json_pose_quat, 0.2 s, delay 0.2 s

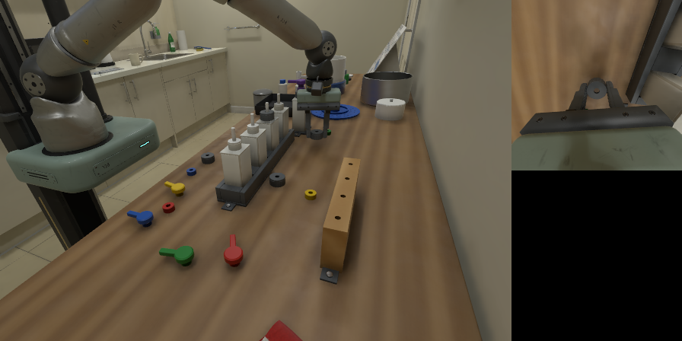R 608 301 40, 0 0 -100, -98 -21 0, 35. Base. Camera 730 -422 330, -35 80 -49, 93 37 -7
{"arm": {"position": [0.608, 0.301, 0.040], "rotation": [0.003, -0.778, 0.628, 0.000], "gripper": 0.035}, "base": [0.000, 0.000, 0.000]}

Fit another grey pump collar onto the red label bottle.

{"arm": {"position": [0.569, 0.295, 0.140], "rotation": [0.001, -0.855, 0.518, 0.002], "gripper": 0.030}}
